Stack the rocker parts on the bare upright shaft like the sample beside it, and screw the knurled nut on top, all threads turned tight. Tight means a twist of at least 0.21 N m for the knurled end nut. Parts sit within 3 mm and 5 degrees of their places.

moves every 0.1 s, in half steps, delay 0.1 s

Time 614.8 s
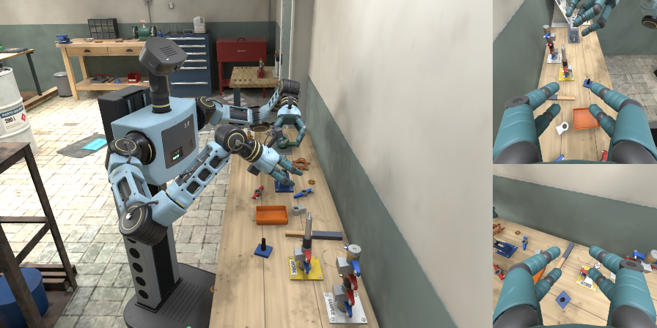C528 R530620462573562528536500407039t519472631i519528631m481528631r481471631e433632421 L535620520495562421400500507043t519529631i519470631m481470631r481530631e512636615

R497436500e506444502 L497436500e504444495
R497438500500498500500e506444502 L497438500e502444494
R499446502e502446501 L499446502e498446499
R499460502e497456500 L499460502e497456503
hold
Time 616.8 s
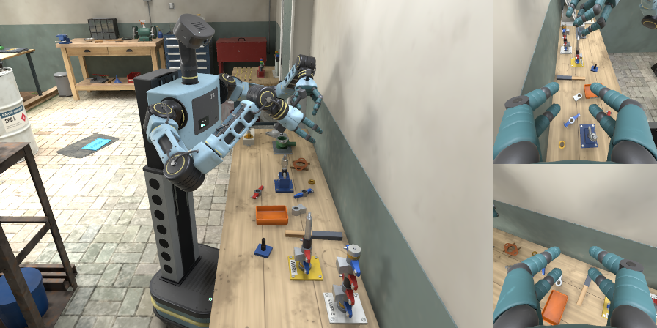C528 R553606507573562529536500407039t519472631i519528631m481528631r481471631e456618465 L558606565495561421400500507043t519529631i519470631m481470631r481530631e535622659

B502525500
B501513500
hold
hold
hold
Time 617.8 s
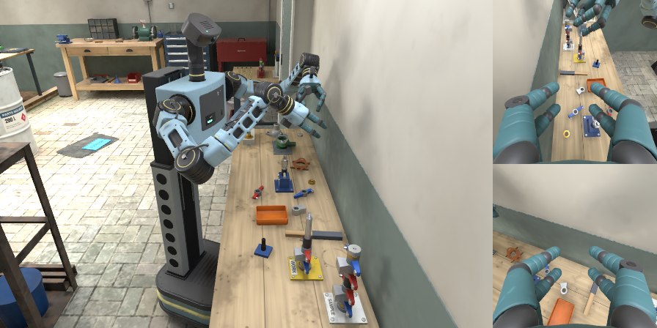C528 R556606513573562529537500407039t519472631i519528631m481528631r481471631e460618471 L562606570495562421400500507043t519529631i519470631m481470631r481530631e538622665

R465522510504484498500t500498500i500502500m500502500r500499500
R435548523505468497500
R407576534508454497500
R395594542508446497500
R394608549507446495500
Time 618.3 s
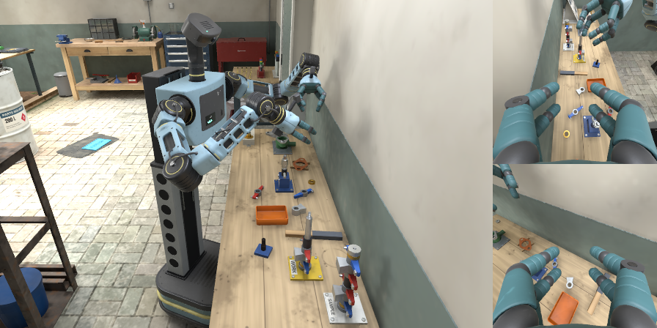C528 R545615517568560543552502415042t519470631i519529631m481530631r481471631e451623469 L561606570495562421400500507043t519529631i519470631m481470631r481530631e538622665

R401616554507446495500
R407620559505450497500
R414622563503452497500
R422626570501454498500
R429628573500456497500
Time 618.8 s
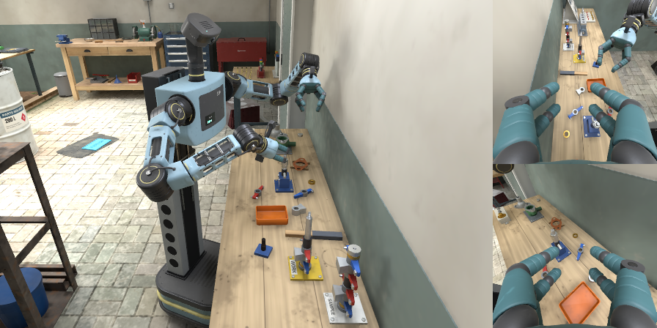C528 R524642530548556568581502442043t519470631i519529631m481530631r481471631e428632470 L561606570495562421400500507043t519529631i519470631m481470631r481530631e538622665

R435628579498458499500
R442626582496460499500
R450624589494462500500
R457620593494464500500
R467606588494468500500
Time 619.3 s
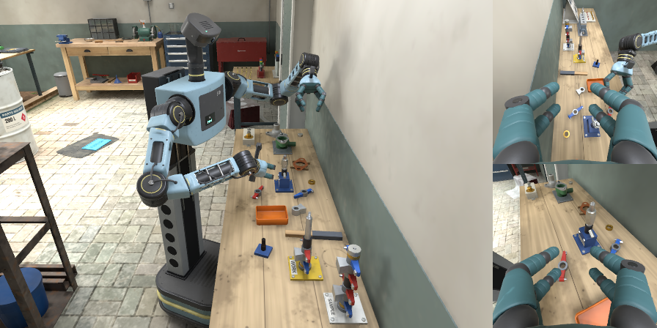C528 R512669548527557578594501467043t519470631i519529631m481530631r481471631e426643476 L561606570495562421400500507043t519529631i519470631m481470631r481530631e538622665

R476584574494476500500
R485552548494484500500
R492526525497492500500
hold
hold
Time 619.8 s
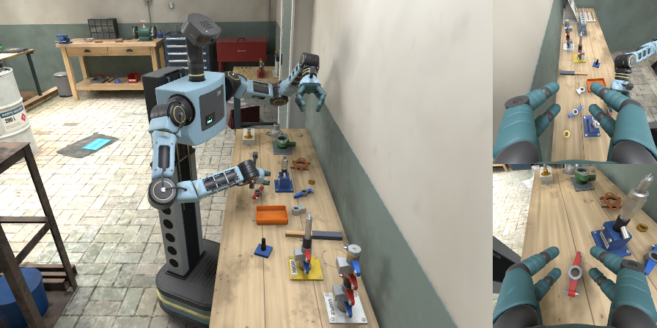C528 R509680558518559579598500478043t519470631i519529631m481530631r481471631e430649482 L561606570495562421400500507043t519529631i519470631m481470631r481530631e538622665

hold
hold
R502528510500502500500
R504554520500504500500
R504570520
R501566514t500505500i500494500m500495500r500505500
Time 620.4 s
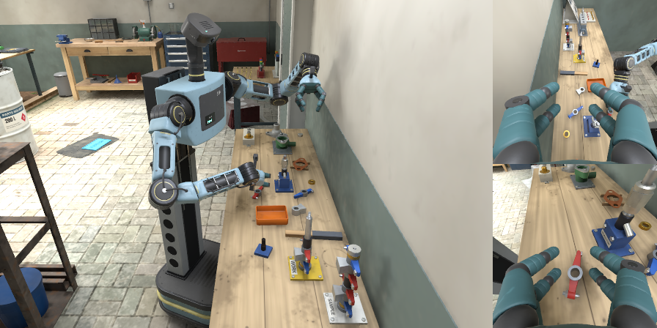C528 R510686559518558579597500477043t519470631i519529631m481530631r481471631e430652484 L561606570495562421400500507043t519529631i519470631m481470631r481530631e538622665

R499546507t500511500i500488500m500489500r500512500
R497526503t500511500m500489500
R497512500t500510500i500490500m500489500r500511500
R498506499t500501499i500497499m500497499r500503499
Rt500502498i500494497m500492497r500508497
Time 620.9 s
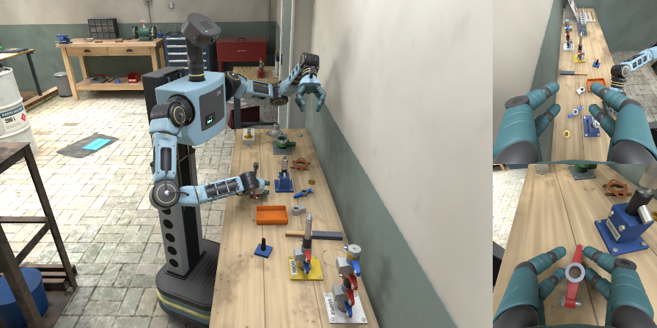C528 R510693561519558579597500477021t519481631i519519631m481522631r481479631e430653486 L561606570495562421400500507043t519529631i519470631m481470631r481530631e538622665

Rt500505497i500489495m500486494r500514494
Ri500489495m500485494r500515494
Ri500492497m500486495
hold
Ri500499500
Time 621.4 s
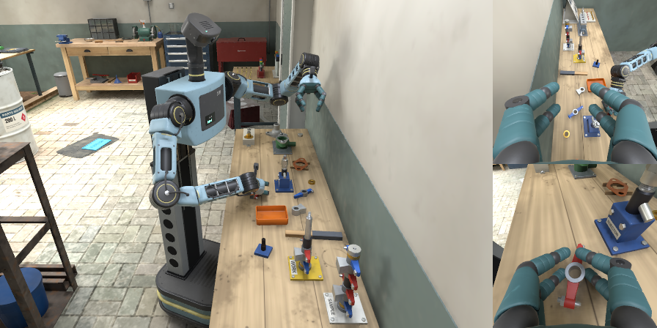C528 R510694560519559579597500477003t519487628i519507626m481521630r481480630e430653486 L561606570495562421400500507043t519529631i519470631m481470631r481530631e538622665

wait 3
R500496500500502500500
R509474492500510500500
R521448479501522498500
R540430460501538498500
R554426444501552498500
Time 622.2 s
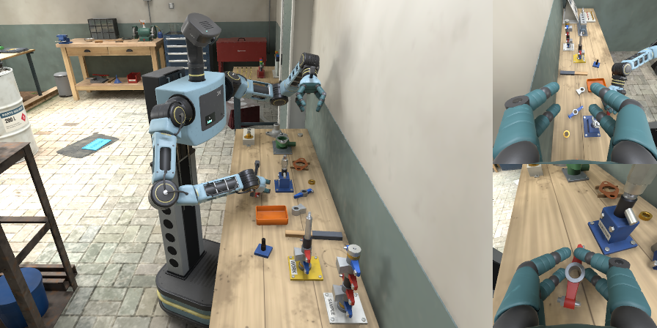C528 R514687557527559576594500466003t519487628i519507626m481521630r481480630e428651484 L561606570495562421400500507043t519529631i519470631m481470631r481530631e538622665

R562428434501562498500
R566432430503566497500
R563436427503568497500
R561436426504568495500
R558438423503568497500
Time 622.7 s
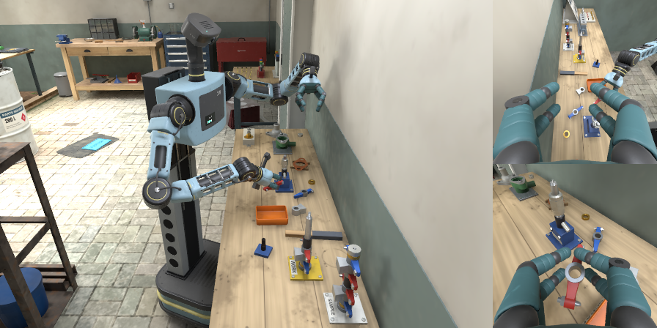C528 R527675544556558559573500431003t519487628i519507626m481521630r481480630e426649481 L561606570495562421400500507043t519529631i519470631m481470631r481530631e538622665

R558438421503568497500
R555438418503568497500
R553438417501568496500
R549436416500570497500
R545436414500570497500
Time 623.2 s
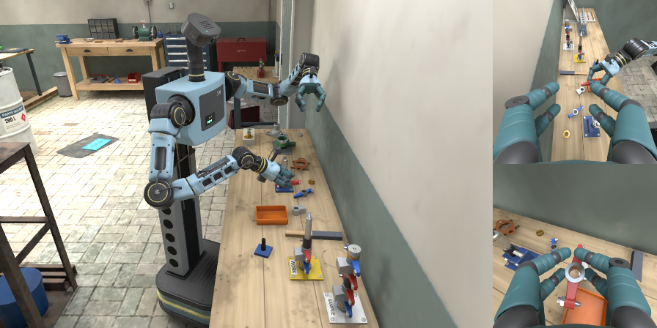C528 R540661525579556523528500404003t519488628i519506626m481521630r481480630e428653486 L561606570495562421400500507043t519529631i519470631m481470631r481530631e538622665

R540436413500570497500
R537438411500570497500e570518532
R535438411498570499500e579510528
R531438408498570499500e584502525
R526442406498570499500e587494522
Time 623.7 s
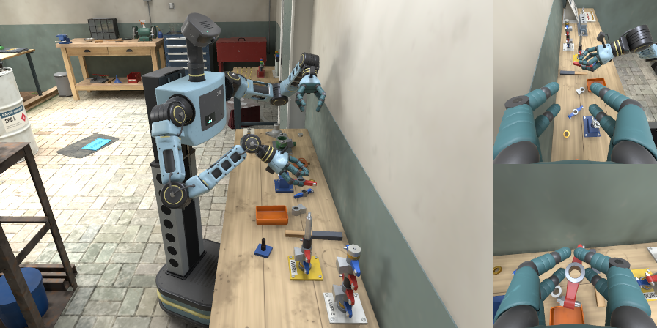C528 R549648505582555483479500402003t519488628i519506626m481521630r481480630e442657493 L561606570495562421400500507043t519529631i519470631m481470631r481530631e538622665

R520444406498570499500
R516446405499568502500
R508450404499568502500
R503456402500568503500
R497462400500570503500e570462505
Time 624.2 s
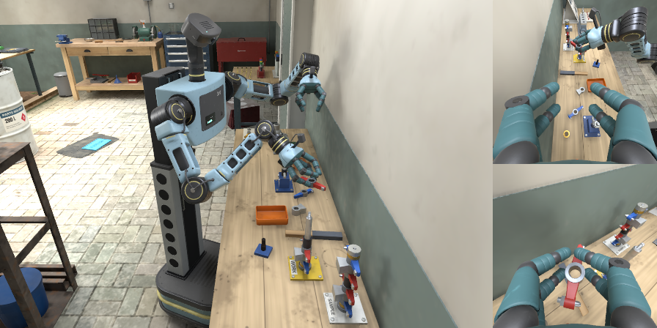C528 R553638484564555446435500424003t519488628i519506626m481521630r481480630e459653496 L561606570495562421400500507043t519529631i519470631m481470631r481530631e538622665

R490468399502570501500e562458501
R482476395502568501500e555458497
R474486393503568503500e545460497
R465496393503566503500e538462493
R463504405504560501500e530472499
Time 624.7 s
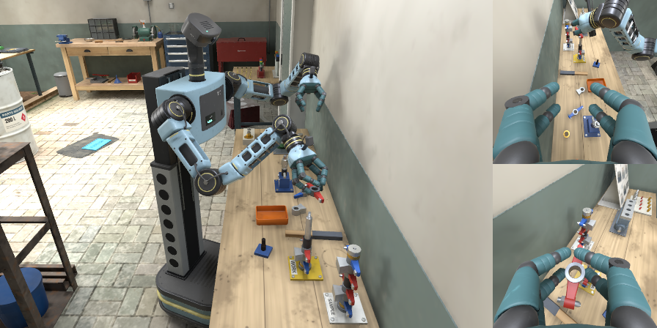C528 R549634461530557424407500463003t519488628i519506626m481521630r481480630e469645495 L561606570495562421400500507043t519529631i519470631m481470631r481530631e538622665

R464510422504550501500e526484509
R474508451502532501500e519494514
R484506476
hold
hold
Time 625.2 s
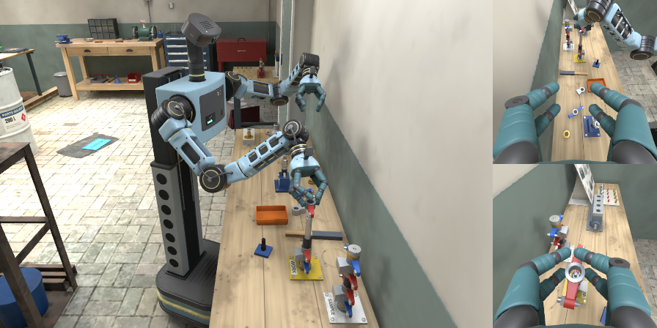C528 R544635450512559420401500485003t519488628i519506626m481521630r481480630e472644497 L561606570495562421400500507043t519529631i519470631m481470631r481530631e538622665

hold
hold
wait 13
R498516496501498498500
R498534493501496498500
R498542493
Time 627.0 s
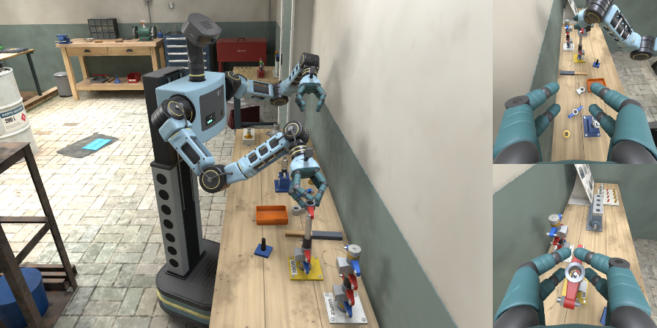C528 R544637450512559420401500485003t519488628i519506626m481521630r481480630e472644497 L561606570495562421400500507043t519529631i519470631m481470631r481530631e538622665

R497540495500496500500
R497544497
R497550500
R499568502
R497582503e477522509
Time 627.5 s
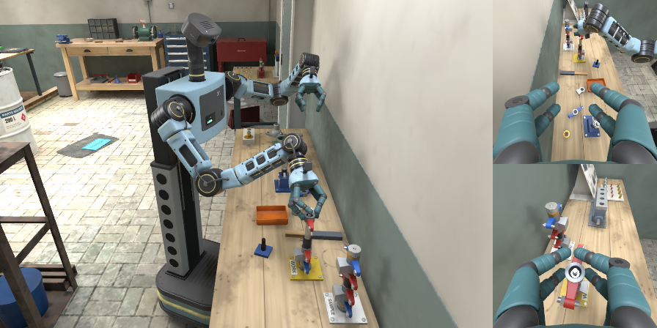C528 R544649449514559420402500483003t519488628i519506626m481521630r481480630e467649498 L561606570495562421400500507043t519529631i519470631m481470631r481530631e538622665

R496578502
R497564500r500514495
R497540500t500496501i500506502m500491497r500509497
R497520500t500488503i500516504m500501500r500499500
Rt500484504i500522505m500508501r500491501
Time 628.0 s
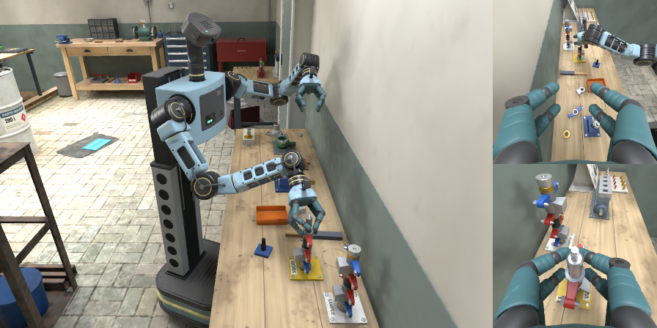C528 R544661449514559420402500483011t519484629i519511628m481521630r481479631e464652500 L561606570495562421400500507043t519529631i519470631m481470631r481530631e538622665

R497498500t500486503i500519504m500509501r500490501
Rt500492501i500512502m500509501r500491501
R497494503m500505500r500496500
R495482512m500502500
R493470526
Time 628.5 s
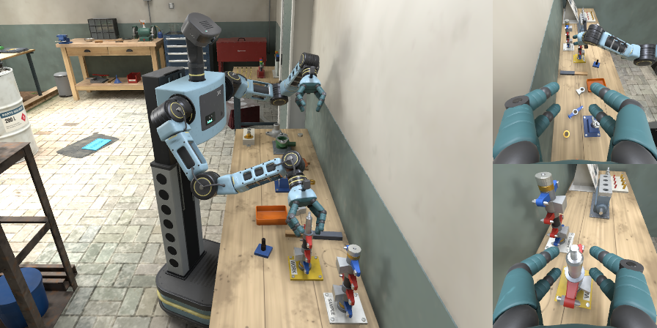C528 R544660449514559420402500483043t519470631i519529631m481530631r481470631e464652500 L561606570495562421400500507043t519529631i519470631m481470631r481530631e538622665

R491466545e510508525
R489472562m500499500e512518547
R488480563e513522559
R489484556e511520557
R490492536e509512539
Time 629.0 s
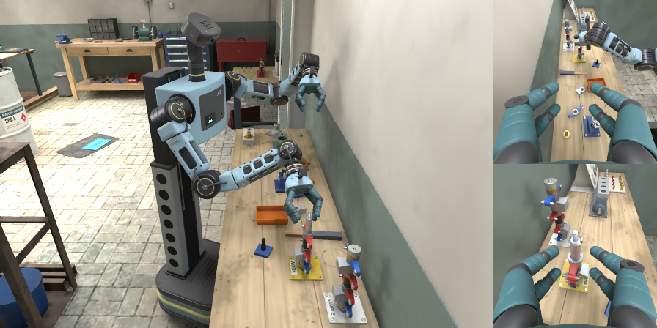C528 R542655460515559420402500482043t519470631i519529631m481530631r481470631e465656508 L561606570495562421400500507043t519529631i519470631m481470631r481530631e538622665

hold
hold
hold
hold
hold
R499508523500482500500t500497500i500503500m500503500r500497500
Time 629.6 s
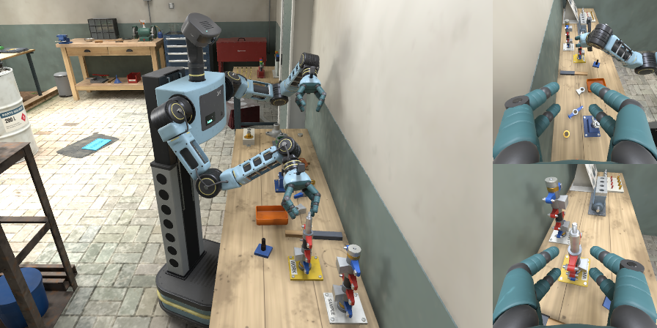C528 R542655462514559420402500483043t519470631i519529631m481530631r481470631e465657511 L561606570495562421400500507043t519529631i519470631m481470631r481530631e538622665

R502518544502462501500
R503526564502444501500t500498500
R504530575502436501500r500499500
R505534580503432500500e422530496
R505534583503430500500
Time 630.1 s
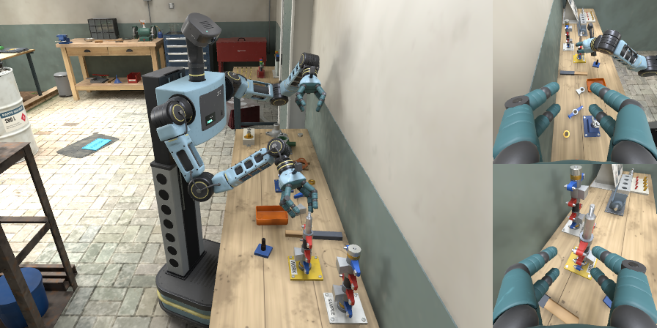C528 R543659473538560429412500453048t519468631i519532631m481532631r481468631e453663512 L561606570495562421400500507043t519529631i519470631m481470631r481530631e538622665

R505534583502430501500
R503532585502428501500
R503532585502428501500e434504475
R503532585503428503500e441498468
R506532585503430503500e450492463
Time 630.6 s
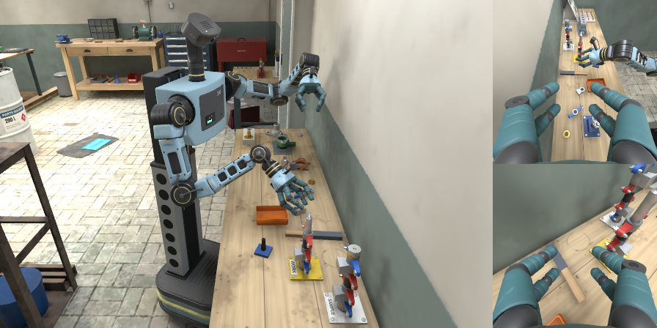C528 R545666492567561457446499416048t519468631i519532631m481532631r481468631e438666508 L561606570495562421400500507043t519529631i519470631m481470631r481530631e538622665

R506532585503430503500e461488459
R506530585502428501500
R506530585503428503500
R505530586502428504500
R506528585502430504500
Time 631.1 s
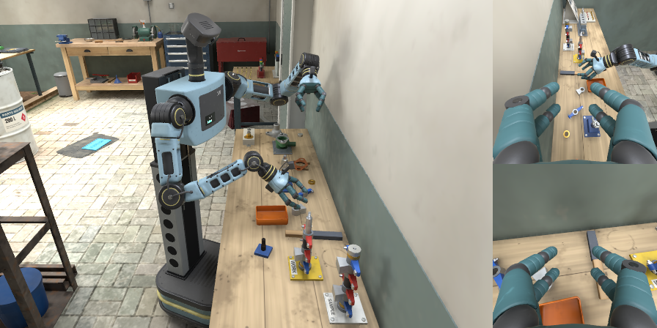C528 R547673511578563495494499400048t519468631i519532631m481533631r481468631e433663500 L561606570495562421400500507043t519529631i519470631m481470631r481530631e538622665

R507526577500436503500
R505520565500446503500
R503512542502464501500
R500506521
hold
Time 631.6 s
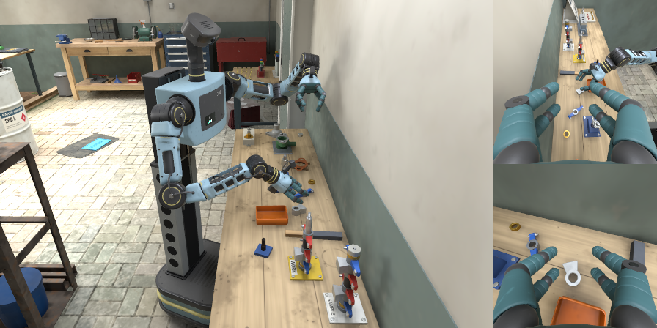C528 R548678525573564524532500405048t519468631i519532631m481533631r481468631e436660495 L561606570495562421400500507043t519529631i519470631m481470631r481530631e538622665

hold
hold
R503520503500498500500
R509540505
R510560506
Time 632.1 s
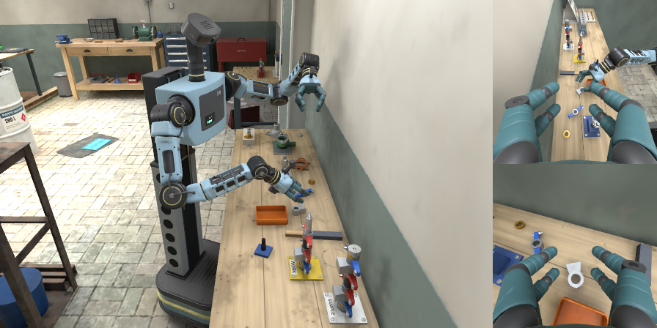C528 R549679526572564526534500406048t519468631i519532631m481533631r481468631e436660495 L561606570495562421400500507043t519529631i519470631m481470631r481530631e538622665

R510564506500498500500
R506558505e503504508
R502546504t500506500i500494500m500494500r500506500
R499530502t500512500i500488500m500488500r500512500
R497516500t500512500i500488500m500488500r500512500
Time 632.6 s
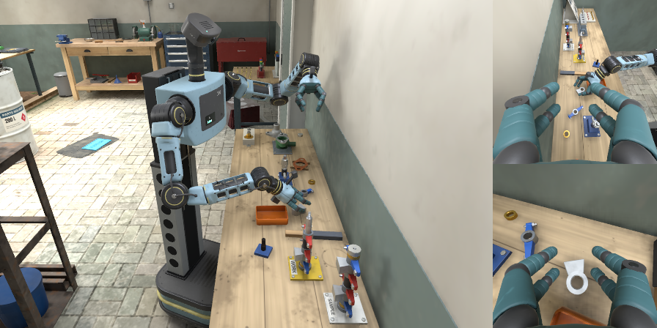C528 R551690527572564527535500406047t519468631i519532631m481532631r481468631e436661497 L561606570495562421400500507043t519529631i519470631m481470631r481530631e538622665

R497508500t500513500i500487500m500488500r500513500
R498504499t500503499i500496499m500497499r500503499
Rt500503499i500494498m500494498r500506498
Rt500505497i500490495m500488495r500511495
R499500502t500507497i500487495m500485495r500515495
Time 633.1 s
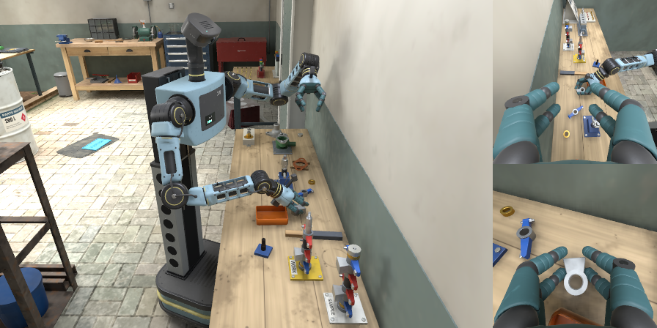C528 R551693527572564527535500406019t519482631i519517630m481521631r481480631e436661497 L561606570495562421400500507043t519529631i519470631m481470631r481530631e538622665

Rt500506497i500490496m500486495r500514495
Ri500495498
hold
hold
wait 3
R495474485498508499500
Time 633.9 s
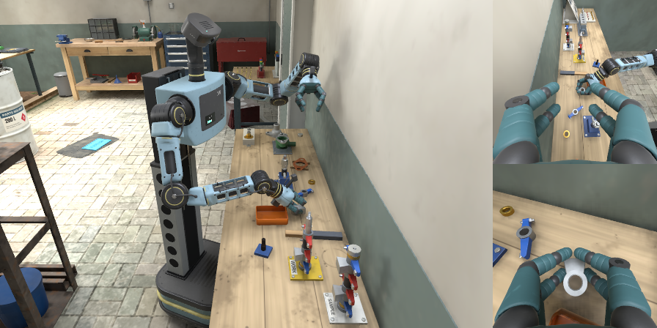C528 R551693527572564527535500406001t519489627i519507626m481519630r481481630e436661498 L561606570495562421400500507043t519529631i519470631m481470631r481530631e538622665

R489450470498518499500
R480436443500532497500
R471436420500546497500
R466444402500556497500
R462452391500562497500
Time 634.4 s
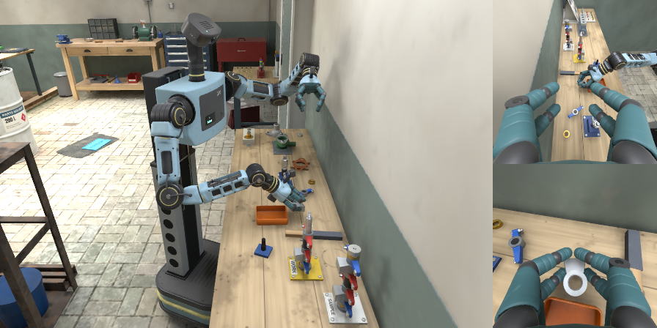C528 R547682515577564509512500401001t519489627i519507626m481519630r481481630e430662498 L561606570495562421400500507043t519529631i519470631m481470631r481530631e538622665

R459464385501566498500e470508519
R457472384501566498500
R455480384500568500500
R452486384500568500500
R450490386500568500500e496514529
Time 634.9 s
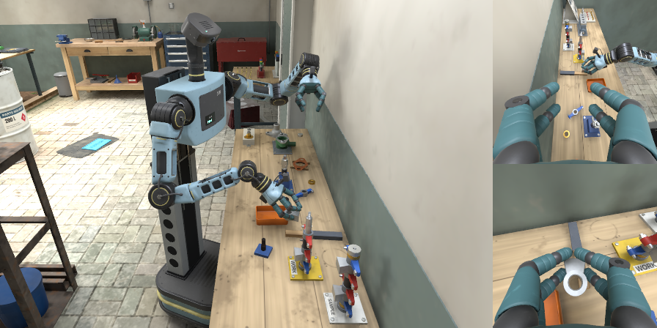C528 R539676490573563474466501406001t519489627i519507626m481519630r481481630e425664503 L561606570495562421400500507043t519529631i519470631m481470631r481530631e538622665

R448498386500568500500e503512527
R448504386500568500500e510510525
R446510388500568500500e517510523
R445516389500566500500e523510520
R444522391500566500500e528508516
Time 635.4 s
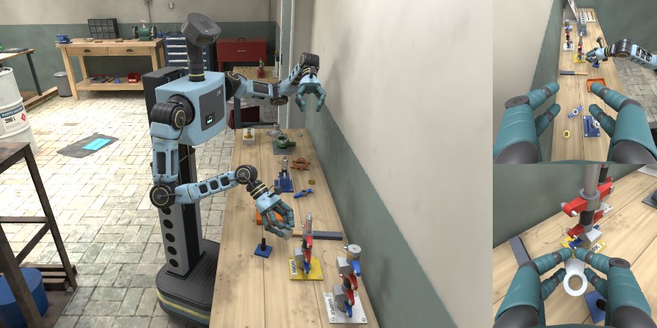C528 R528677465553563444427501432001t519489627i519507626m481519630r481481630e426666507 L561606570495562421400500507043t519529631i519470631m481470631r481530631e538622665

R444528391499566502500e535506512
R442534392500568503500e540502508
R440544395500568503500e544500504
R442554402502564501500e545498499
R452558421502552501500
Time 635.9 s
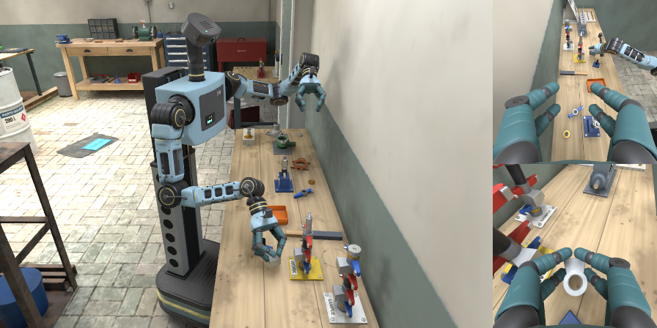C528 R517684444525564427405501468001t519489627i519507626m481519630r481481630e432666509 L561606570495562421400500507043t519529631i519470631m481470631r481530631e538622665

R462556443499538502500i500501500
R476538469499522502500t500495501i500506502m500493497r500507497
R488518487t500486503i500517504m500504500r500496500
R495504496500504500500t500480504i500524505m500512501r500488501
Rt500483503i500521504m500513501r500487501
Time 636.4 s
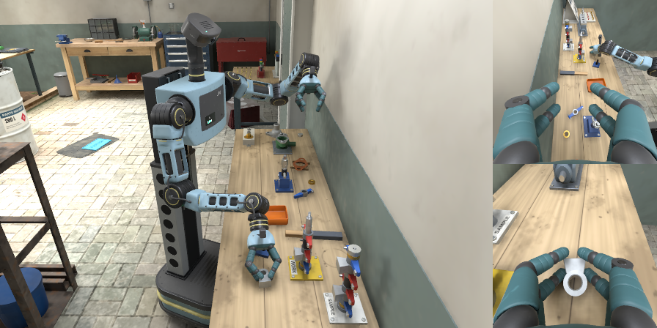C528 R511693435508564424401500490025t519478630i519519629m481522630r481478630e437666509 L561606570495562421400500507043t519529631i519470631m481470631r481530631e538622665

Ri500514502m500512501
Rm500506500
Rm500502500r500498500
hold
R497484500t500492500i500509500m500508500r500492500
R498456499502496501500i500508500
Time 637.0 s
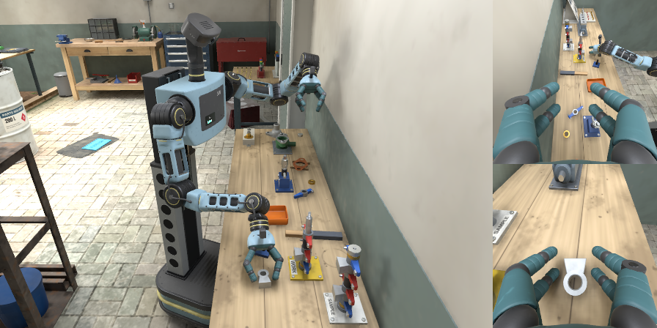C528 R511693435508564424401500490048t519468631i519532631m481533631r481468631e437666509 L561606570495562421400500507043t519529631i519470631m481470631r481530631e538622665

R500420494504488501500m500507500
R499386489509474502500e494484461
R497372482510460503500e489478446
R497374479512448505500e485472437
R498390477512440505500e483470437
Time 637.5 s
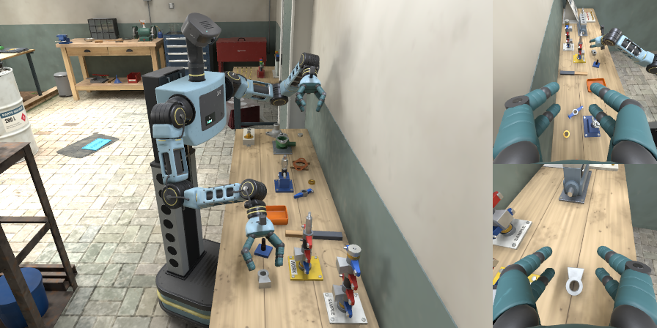C528 R511676433516567428403499478063t519460631i519540631m481540631r481460631e437664504 L561606570495562421400500507043t519529631i519470631m481470631r481530631e538622665

R497408479510438503500e480468441
R497426482509436502500
R496442486507434501500
R496460489504434501500
R495478493503434500500
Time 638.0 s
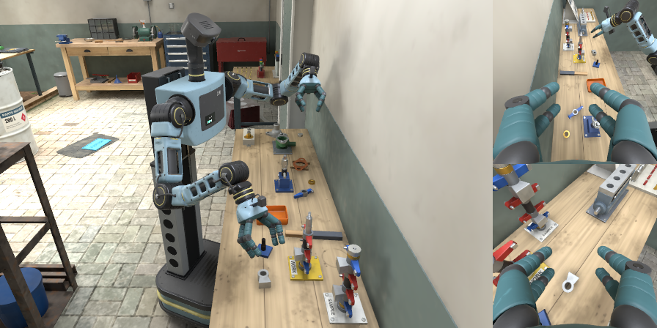C528 R512658429542573446422500438064t519460631i519540631m481540631r481460631e432658492 L561606570495562421400500507043t519529631i519470631m481470631r481530631e538622665

R493494499501436496500
R492508503501436493500
R491526511499436489500
R490542515496436486500
R489562522496436483500
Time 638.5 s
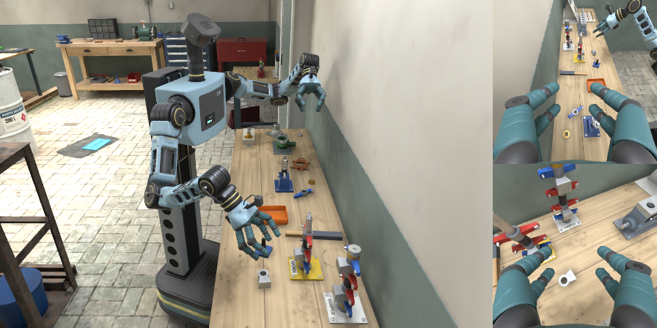C528 R511658430565572476463502407064t519460631i519540631m481540631r481460631e425656489 L561606570495562421400500507043t519529631i519470631m481470631r481530631e538622665

R488576526496438480500
R487584531494444479500
R488584532494452479500
R491566526496464483500
R496538517
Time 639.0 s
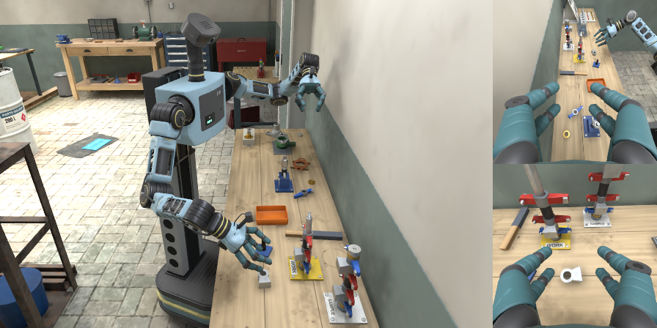C528 R509674436579561504504501400064t519460631i519540631m481540631r481460631e421659494 L561606570495562421400500507043t519529631i519470631m481470631r481530631e538622665

R498516509
R499504504498498499500
hold
hold
hold
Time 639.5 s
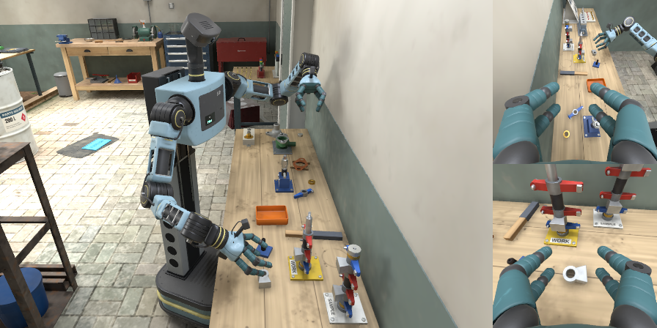C528 R509678437581559508510500400064t519460631i519540631m481540631r481460631e421659495 L561606570495562421400500507043t519529631i519470631m481470631r481530631e538622665

R503518503
R510538503
R516556503
R516562503
R511558502
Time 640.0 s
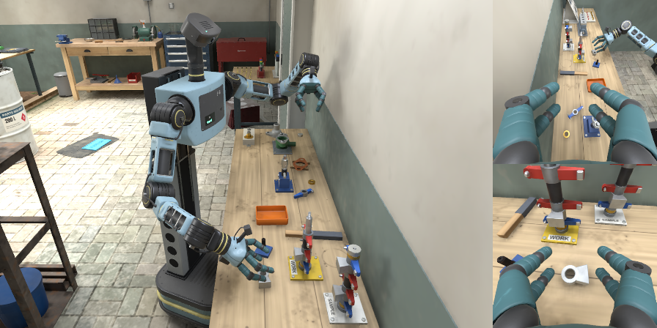C528 R511684438581559508510500400064t519460631i519540631m481540631r481460631e422660495 L561606570495562421400500507043t519529631i519470631m481470631r481530631e538622665

R504546501t500506500i500494500m500494500r500506500
R499530502t500512500i500488500m500488500r500512500
R499518502t500512500m500488500
Rt500501500i500498500m500498500r500502500
R499504502t500501499i500496499m500495499r500505499
